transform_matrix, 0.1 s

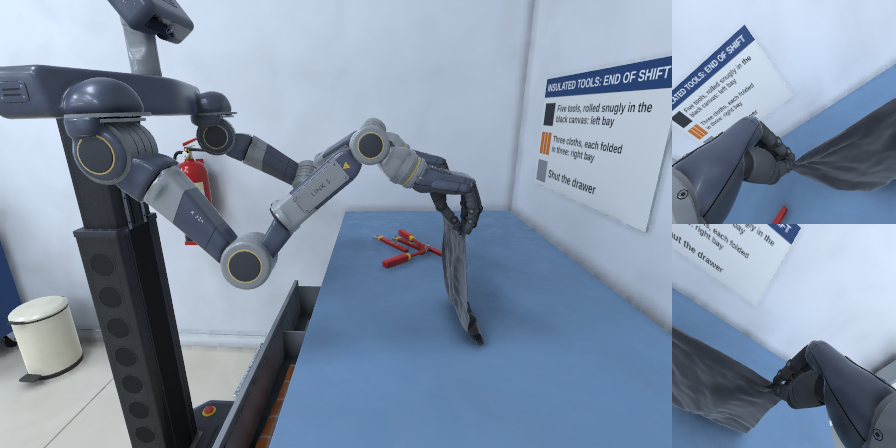R 703 -137 1071, 34 7 -94, 94 -1 34, 0, tips 15 39 125, 23 51 126, 3 48 125, -13 47 122, -28 49 109. L 704 110 1071, 35 -7 -94, -94 1 -35, 0, tips 13 -41 124, 23 -49 125, 3 -51 126, -12 -47 122, -28 -49 109. Base. Camera 535 -805 1282, -11 95 -30, 99 10 -4
right matrix: -0.016 0.939 0.344 0.703 0.998 -0.008 0.069 -0.137 0.067 0.344 -0.936 1.071; gripper: 0.000; thumb: 0.015 0.039 0.125; index: 0.023 0.051 0.126; middle: 0.003 0.048 0.125; ring: -0.013 0.047 0.122; little: -0.028 0.049 0.109
left matrix: -0.030 -0.938 0.345 0.704 -0.997 0.006 -0.071 0.110 0.064 -0.346 -0.936 1.071; gripper: 0.000; thumb: 0.013 -0.041 0.124; index: 0.023 -0.049 0.125; middle: 0.003 -0.051 0.126; ring: -0.012 -0.047 0.122; little: -0.028 -0.049 0.109
base: 0.000 0.000 0.000

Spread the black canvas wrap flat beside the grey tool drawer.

right matrix: -0.021 0.915 0.403 0.724 0.998 -0.008 0.069 -0.138 0.066 0.404 -0.913 1.097; thumb: 0.017 0.062 0.116; index: 0.020 0.037 0.120; middle: 0.004 0.043 0.122; little: -0.028 0.050 0.109
left matrix: -0.034 -0.916 0.401 0.725 -0.997 0.006 -0.071 0.110 0.063 -0.402 -0.914 1.098; thumb: 0.017 -0.062 0.115; index: 0.020 -0.038 0.120; middle: 0.004 -0.045 0.123
